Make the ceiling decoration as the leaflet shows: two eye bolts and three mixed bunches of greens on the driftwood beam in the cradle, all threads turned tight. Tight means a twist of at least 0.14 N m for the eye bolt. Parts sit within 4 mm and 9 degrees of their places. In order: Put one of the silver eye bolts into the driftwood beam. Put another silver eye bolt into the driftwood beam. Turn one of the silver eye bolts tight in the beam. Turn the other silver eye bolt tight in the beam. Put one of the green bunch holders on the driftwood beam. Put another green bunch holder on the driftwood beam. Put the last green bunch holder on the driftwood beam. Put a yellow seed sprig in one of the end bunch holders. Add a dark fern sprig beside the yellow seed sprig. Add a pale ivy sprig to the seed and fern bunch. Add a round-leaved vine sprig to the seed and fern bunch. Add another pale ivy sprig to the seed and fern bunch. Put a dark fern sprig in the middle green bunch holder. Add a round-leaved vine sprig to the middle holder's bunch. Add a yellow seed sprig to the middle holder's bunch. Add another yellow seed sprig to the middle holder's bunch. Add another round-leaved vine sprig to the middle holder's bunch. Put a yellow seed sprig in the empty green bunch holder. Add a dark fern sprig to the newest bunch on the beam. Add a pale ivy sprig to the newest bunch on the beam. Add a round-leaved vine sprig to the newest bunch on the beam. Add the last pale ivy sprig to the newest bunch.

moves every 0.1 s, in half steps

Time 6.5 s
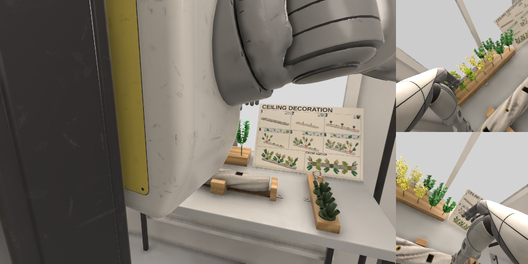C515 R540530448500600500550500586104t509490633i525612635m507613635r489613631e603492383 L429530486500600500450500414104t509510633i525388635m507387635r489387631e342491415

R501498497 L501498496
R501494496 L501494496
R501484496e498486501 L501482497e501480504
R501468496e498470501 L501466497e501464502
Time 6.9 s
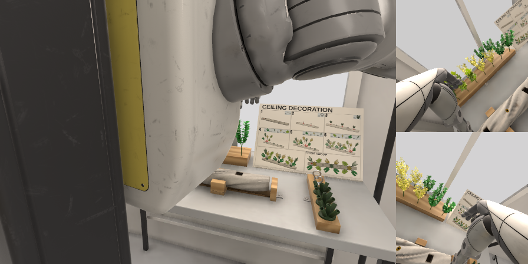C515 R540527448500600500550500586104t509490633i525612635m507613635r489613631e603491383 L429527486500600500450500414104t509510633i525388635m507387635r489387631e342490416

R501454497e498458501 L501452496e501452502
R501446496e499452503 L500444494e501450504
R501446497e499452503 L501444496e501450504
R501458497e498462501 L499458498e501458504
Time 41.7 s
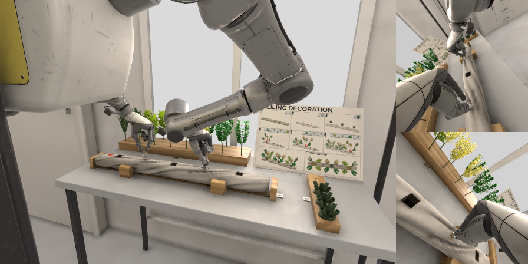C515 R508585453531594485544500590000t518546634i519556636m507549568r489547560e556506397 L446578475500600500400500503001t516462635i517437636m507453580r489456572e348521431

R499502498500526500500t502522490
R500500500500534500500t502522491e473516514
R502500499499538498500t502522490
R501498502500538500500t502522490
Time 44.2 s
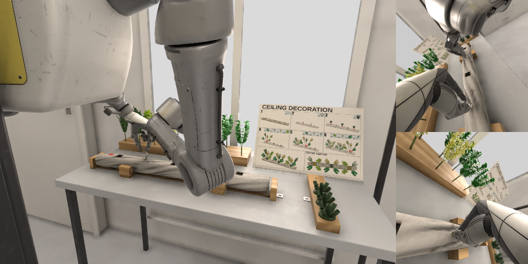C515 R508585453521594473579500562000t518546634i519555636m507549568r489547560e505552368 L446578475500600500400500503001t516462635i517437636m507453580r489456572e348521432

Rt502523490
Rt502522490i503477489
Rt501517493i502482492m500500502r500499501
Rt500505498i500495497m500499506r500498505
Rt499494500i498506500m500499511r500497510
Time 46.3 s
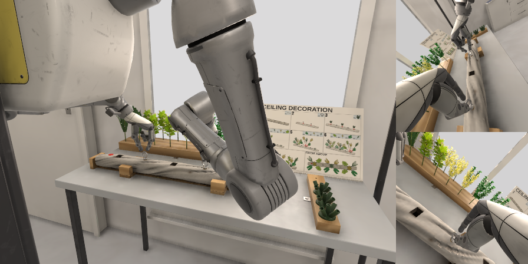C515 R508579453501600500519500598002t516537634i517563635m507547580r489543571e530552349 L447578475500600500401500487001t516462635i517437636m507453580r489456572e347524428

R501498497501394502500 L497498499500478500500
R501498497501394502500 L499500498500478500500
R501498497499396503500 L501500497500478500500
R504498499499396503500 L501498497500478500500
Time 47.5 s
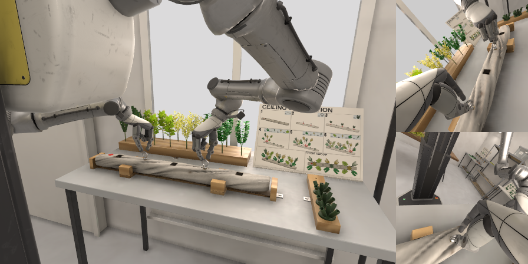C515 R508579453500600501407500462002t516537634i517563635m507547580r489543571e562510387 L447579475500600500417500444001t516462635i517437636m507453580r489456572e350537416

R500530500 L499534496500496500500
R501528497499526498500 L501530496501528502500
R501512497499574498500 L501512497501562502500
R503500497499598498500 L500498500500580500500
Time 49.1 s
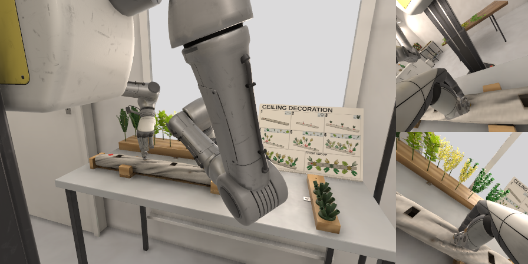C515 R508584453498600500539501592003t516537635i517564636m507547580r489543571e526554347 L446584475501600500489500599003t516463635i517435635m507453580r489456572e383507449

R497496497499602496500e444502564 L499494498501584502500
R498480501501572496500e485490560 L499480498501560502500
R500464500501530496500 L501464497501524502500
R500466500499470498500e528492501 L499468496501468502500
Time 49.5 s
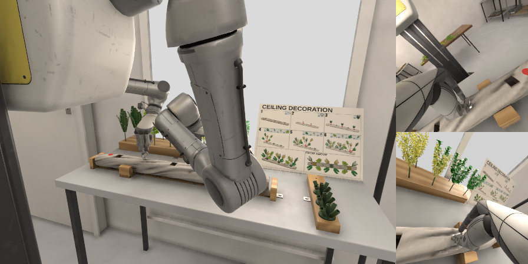C515 R508580453499600500576500564001t517539634i517564636m507547580r489543571e519554357 L447580475500600500528500596002t516463634i517437635m507453580r489456572e391503450

R499482498499420498500e579484472 L497482497501420502500t500499500
R501494497502394499500t500499500e621468464 L497496497500394500500i500499500
R501498497501388502500t500498500 L499500498499386498500i500499500
R501498497501388502500 L499500498499386498500e394526476
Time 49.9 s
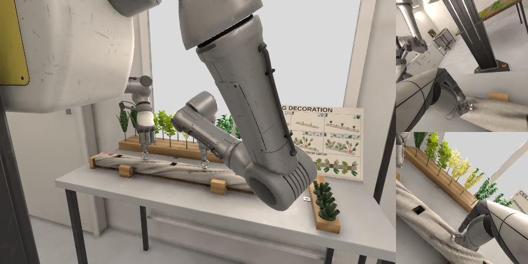C515 R508580453501600499513501599001t517539634i517563636m507547580r489543571e539548351 L447579475499600501455499589001t516462634i517437635m507453580r489456572e375507449

R499496498501386502500 L497498499499386498500
R499496498501386502500t500499500 L497498499499386498500
R501496497499388504500 L497500499501386497500
R503496497499388504500 L497500497501386497500
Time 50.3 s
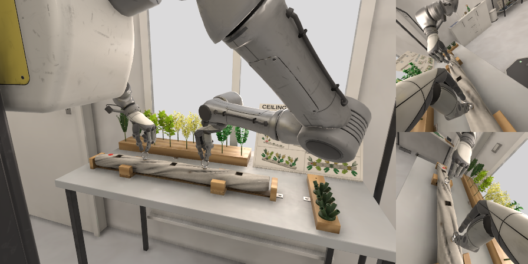C515 R507580453502600500436501577002t516537634i517563636m507547580r489543571e565527357 L446579475497600500404498529001t516462634i517437635m507453580r489456572e354512441

R504496499499388503500 L499498496501388496500
R504496501499388503500e519408602 L501498496502388495500e469588411
R503494501499388503500 L501498496503386497500
R499494498497388503500 L501500496503386497500
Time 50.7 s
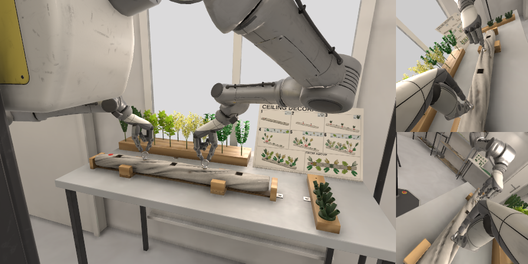C515 R508580453501600501400501507002t516537634i517563636m507547580r489543571e571508375 L446579475499600499413499450001t516462634i517437635m507453580r489456572e347528424

R499494498497388503500 L501498497504386499500
R497496499498386501500 L501500497502386499500
R498496501498386501500 L501500497503386501500
R498496501497386499500e425472594 L499500496503386501500
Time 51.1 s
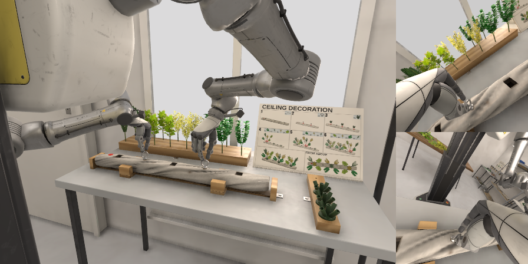C515 R508580453499600501426500432002t516537634i517563636m507547580r489543571e559504394 L446579475501600499476499403001t516462634i517437635m507453580r489456572e364547406

R499496498497390499500 L501500496501388504500e618526474
R500510500499424498500 L501514496501422504500e574506500
R500530500499466498500 L501530497503466503500e529500503
R499528498 L499530496e504502499
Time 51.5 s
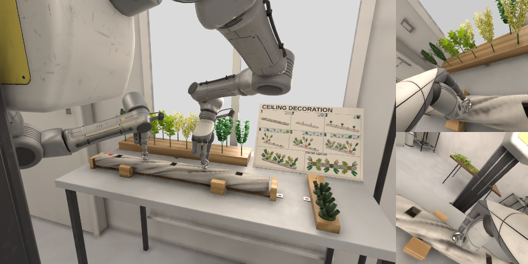C515 R508584453499600500463500407002t516537634i517563636m507547580r489543571e549502405 L447583475500600500521500402001t516462634i517437635m507453580r489456572e379551402

L497512497
hold
R499498496 L499498498
hold
hold
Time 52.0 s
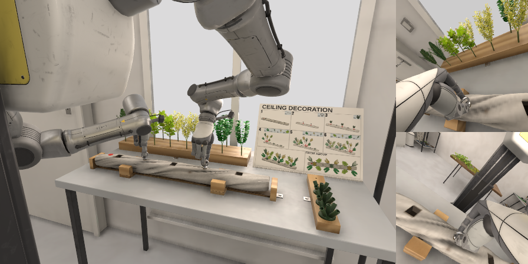C515 R508584453500600500463500407002t516537634i517563636m507547580r489543571e548503405 L447584475500600500521500402001t516462634i517437635m507453580r489456572e379551401

R499498498499546498500 L497500499500544500500
R497498499499590498500e546510456 L497498499500590500500e397472534
R499498498500612500500 L497498497500612500500
R499498498501614502500 L499496496499614498500
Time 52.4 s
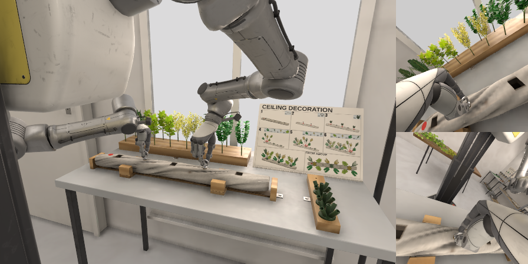C515 R508584453501600500422501437002t516537634i517563636m507547580r489543571e556505397 L447584475499600500471500404002t516462634i517436635m507453580r489456572e363546407

R503498497501614502500 L499496498499614496500e397414582
R503498497503612501500t500501500 L499496498497614497500
R503500497503612501500 L499498498497612497500t500501501
R501500496503614501500 L497496499497612497500
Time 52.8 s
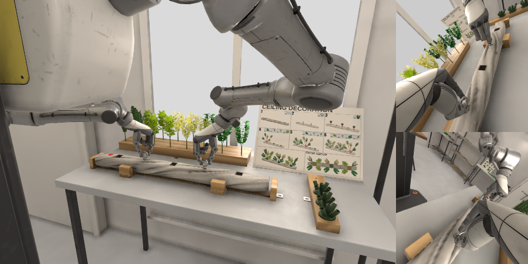C515 R508585453502600499401502513003t516537634i517564636m507547580r489543571e569508378 L447584474498600500410499456003t516463634i517435636m507453580r489456572e346526426

R499498496503612501500t500501500 L496496499497610499500i500502500
R497496497503608503500 L496496501497608499500e546402590
R495498498503608501500 L498496501497608499500
R497498499504612499500t500502500 L501494497497612497500t500499499i500503499
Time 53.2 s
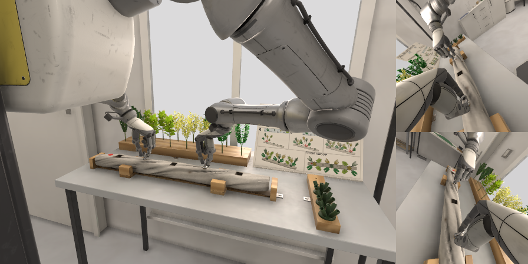C515 R508585453500600498439502579003t516536635i517564636m507547580r489543571e568522360 L446585475499600501405498533004t516464635i517435636m507453580r489456572e352506444

R497496499504614499500 L501492497496614499500
R499498498504616499500 L501494496496614501500
R499498498503616497500t501503499 L501494496498614501500t500498499i500503499
R499498498501614497500 L501496496498614501500e631480518
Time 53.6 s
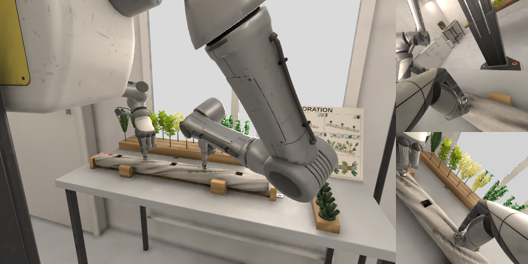C515 R508584453499600499517501599003t516536635i517563636m507547580r489543571e544545350 L446584475501600501459500591003t516463634i517436636m507453580r489456572e374503450

R499498498501614497500t501503499 L499496498499612503500
R497496499501610496500i500501500 L499492498499608504500
R497480497499574496500t501503499 L501478497501572504500t500499500
R497464497499526496500 L499462498501526502500
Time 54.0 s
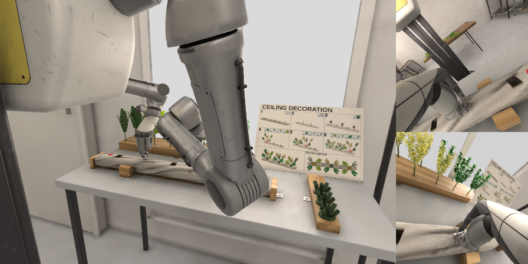C515 R508583453498600500577501564003t516537635i517564636m507547580r489543571e518554355 L447583475501600500527500596002t516463634i517437635m507453580r489456572e392499452

R499468498501466496500t501504499e544488499 L499468496501466502500
R499486498501418497500t501502500e601476475 L499484496501418502500i500501500e442500503
R501496496500392500500t500499501e630462467 L501496496500394500500i500499500e416510497
R501498496500386500500t500498501 L499498498499388498500t500501500i500498500
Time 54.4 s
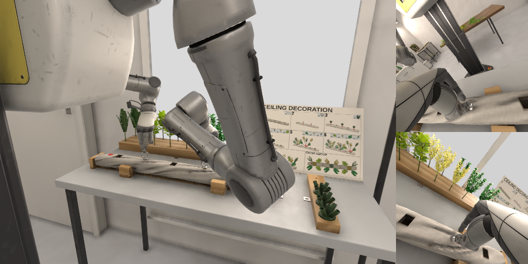C515 R508580453501600500540500592000t517540634i517564636m507547580r489543571e534550352 L447579475499600501482499598000t517462634i517438635m507453580r489456572e380498453

R499498498501386502500t500498500 L497500499499386498500
R499496498501388502500i500499500 L496500499499386498500e389514473
R499496498499388504500 L497500499499386498500
R501496497499388504500 L497498499501386497500
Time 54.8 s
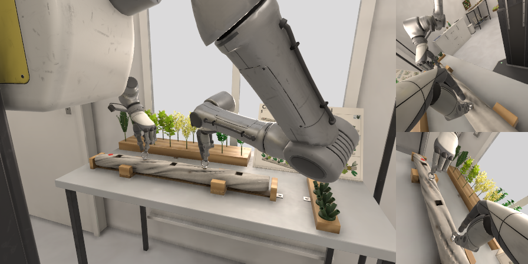C515 R507580453502600500460501592002t516538634i517564636m507547580r489543571e561532354 L446579475498600500416498554002t516463634i517437635m507453580r489456572e358501448

R503496497499390504500 L499500496501388496500e414542448
R504496499499392503500 L500498494502392495500e433576428
R504496499499392503500e514414601 L500498494502392495500
R502494499499388503500 L502498495503388497500
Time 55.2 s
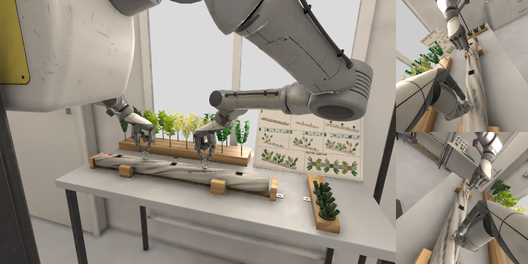C515 R508580453502600500407502537002t516538634i517564636m507547580r489543571e573509371 L446579475499600499402498479002t516463634i517436635m507453580r489456572e344514435

R497494499499386503500 L501500497503386497500
R497494499497386503500 L501500497504386499500
R497496499496386501500 L501500497503386501500
R497496499498388501500 L501500497503386501500
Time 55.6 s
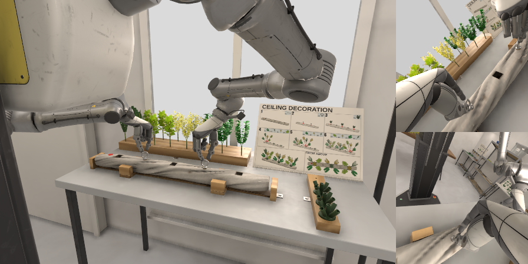C515 R508580453500600501410500457002t516538634i517563636m507547580r489543571e563504390 L446579475500600498448499414002t516463634i517436635m507453580r489456572e353537416

R497496499497388499500 L499500498503386501500
R497498499497390499500 L499500496503390503500
R497512499499422498500 L500514494501422504500e593526474
R497530499 L502532495501468504500
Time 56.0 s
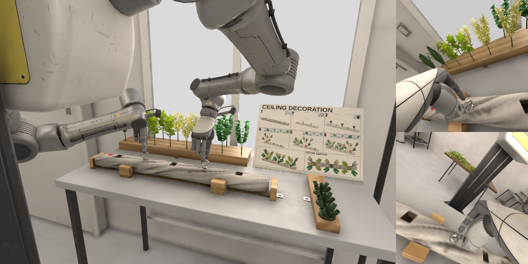C515 R508580453499600501460500408002t516538634i517563636m507547580r489543571e550502404 L446580475501600499518499402002t516463634i517436635m507453580r489456572e375548406

R499528496499528498500e496514495 L499530498503528501500
R499512496499580498500e534514465 L499514498503580501500
R499500498499606498500e559516437 L497500497500606500500
R499498498500614500500 L499496496499614498500
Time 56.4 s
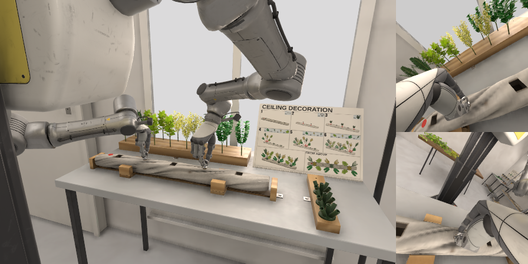C515 R508585453501600500432501427002t516537634i517563636m507547580r489543571e555505397 L447584475499600500485500401002t516463634i517436635m507453580r489456572e361544410

R501498497501614502500 L499496496499614498500i500499500
R502498495501614502500t500501500e565514407 L499496496499614498500t500495499i500506499m500500499r500500499
R502498495503614501500 L499496496497614499500t501489497i502512496m500500496r500500497
R501498496503614501500 L499496498497612497500t502484495i503516494
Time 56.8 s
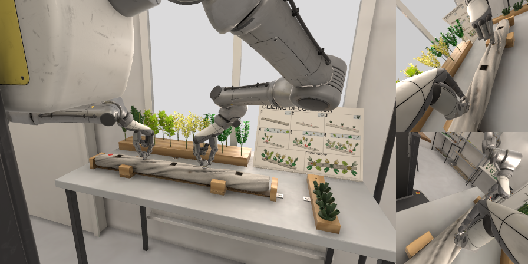C515 R508585453502600499400502509003t516536634i517564636m507547580r489543571e569508379 L447585474498600501412499453000t517459633i517438635m507453579r489456571e345524427

R499496496503608503500t500502500e518544407 L497496499497608497500t499504501i500498500m500500502r500500501
R497496497503602503500 L496494501497602497500i499494502m500500502
R497496497504602501500 L496492501497600499500m500500502e568430567
R496496499504604501500 L501492497497602499500m500500501
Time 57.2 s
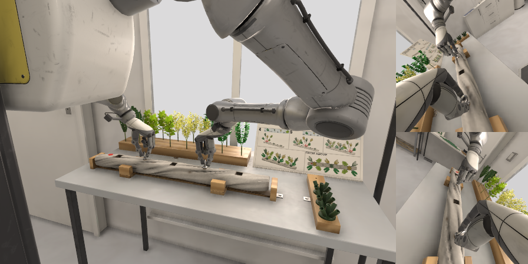C515 R508585453500600498427502568003t516537635i517564636m507547580r489543571e569521360 L446585475499600501401499516000t517461634i517437635m507453579r489456571e351501446

R497496499504608501500 L502492495497608499500i500499501
R498498501504612499500i499500499 L502494495496612499500
R497498499501614497500t500503499 L502494495496614501500i500501500
R499496498501614497500 L502496495498614501500e633490517
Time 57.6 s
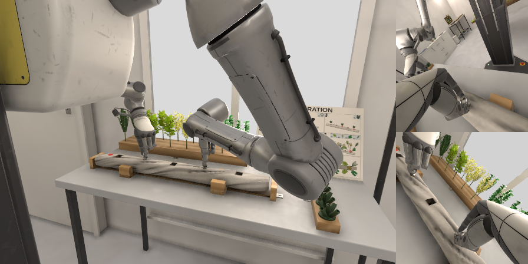C515 R508585453499600499496501600003t516536635i517563635m507547580r489543571e546544349 L446584475500600501441500581004t516463634i517434636m507453580r489456571e372500451

R499496498501614497500 L502496495499614503500i500502499
R500496500501616496500t500503499i499501501 L501496496499614503500t500499500i500502499e623478506
R499496498501596496500 L501496496499594503500i500503499
R497496497501550496500 L501494497501552502500t500498500
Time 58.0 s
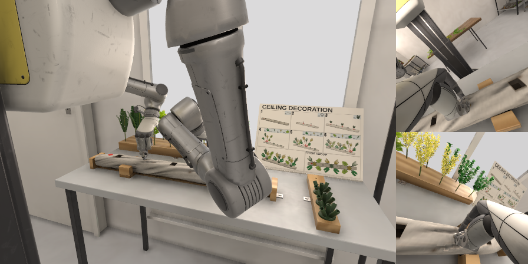C515 R508585453499600500574501567002t516538634i517564636m507547580r489543571e518555354 L446584475501600500523500597004t516464634i517435636m507453580r489456571e393497453

Lt500498500
R499498498499502498500 Lt500498500
Lt500497500i500503500
Ri499499499
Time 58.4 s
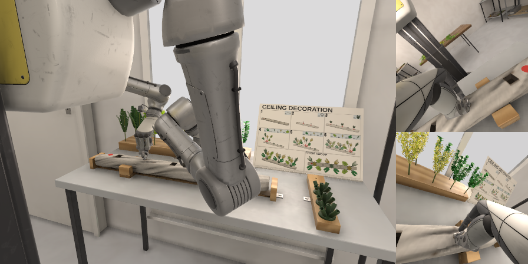C515 R508585453500600500578500562002t516538634i517565636m507547580r489543571e516555355 L446584475500600500530500595003t516464635i517436636m507453580r489456571e395496453

R499496498i500498499 L499496498i500503499
R499480498 L499480496
R499464498500496500500 L499464496500496500500t500497499
R499468498500460500500t500501500e551488495 L499468498500460500500i500502499
